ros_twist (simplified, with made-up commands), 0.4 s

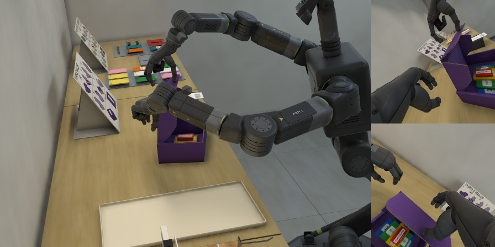R 647 -17 1072, -5 -1 -100, 99 14 -5, 61, tips 15 9 124, 24 85 125, 6 85 125, -10 40 66, -21 39 59. L 679 173 984, 14 -33 -93, -59 73 -35, 27, tips 15 -25 125, 23 -68 125, 6 -67 125, -10 -40 66, -21 -39 59. Base. Camera 381 1759 1643, 10 -92 -38, -99 -8 -8

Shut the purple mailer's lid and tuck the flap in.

right_twist: {linear: {x: -0.110, y: -0.001, z: -0.055}, angular: {x: 0.00, y: 0.00, z: 0.00}}
right_gripper: {position: 0.061}
right_thumb: {thumb_x: 0.000, thumb_y: 0.000, thumb_z: 0.000}
right_index: {index_x: 0.000, index_y: 0.000, index_z: 0.000}
right_middle: {middle_x: 0.000, middle_y: 0.000, middle_z: 0.000}
right_ring: {ring_x: 0.000, ring_y: 0.000, ring_z: 0.000}
right_little: {little_x: 0.000, little_y: 0.000, little_z: 0.000}
left_twist: {linear: {x: 0.005, y: -0.013, z: -0.007}, angular: {x: 0.00, y: 0.00, z: 0.00}}
left_gripper: {position: 0.014}
left_thumb: {thumb_x: 0.000, thumb_y: -0.014, thumb_z: 0.000}
left_index: {index_x: 0.000, index_y: 0.012, index_z: 0.000}
left_middle: {middle_x: 0.000, middle_y: 0.015, middle_z: 0.000}
left_ring: {ring_x: 0.000, ring_y: 0.000, ring_z: 0.000}
left_little: {little_x: 0.000, little_y: 0.000, little_z: 0.000}
cmd_vel: {linear: {x: 0.000, y: 0.000}, angular: {z: 0.000}}
